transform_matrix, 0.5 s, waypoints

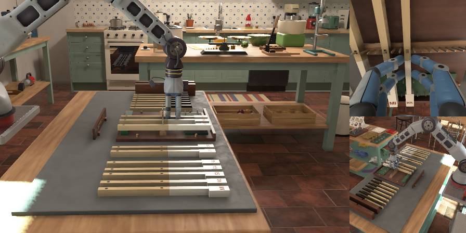R 907 95 881, -1 0 -100, 1 100 0, 11, tips 18 -13 146, 18 14 146, -18 14 146, -18 -13 146. Base. Camera 866 -1159 1286, 4 95 -31, 100 -4 1
matrix: -1.000 0.008 -0.014 0.907 0.008 1.000 -0.002 0.095 0.014 -0.002 -1.000 0.881; gripper: 0.011; thumb: 0.018 -0.013 0.146; index: 0.018 0.014 0.146; middle: -0.018 0.014 0.146; ring: -0.018 -0.013 0.146
base: 0.000 0.000 0.000

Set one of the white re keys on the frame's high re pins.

matrix: -1.000 0.008 -0.014 0.907 0.008 1.000 -0.002 0.093 0.014 -0.002 -1.000 0.894; gripper: 0.016; thumb: 0.018 -0.016 0.147; index: 0.018 0.015 0.146; middle: -0.018 0.016 0.147; ring: -0.018 -0.016 0.146
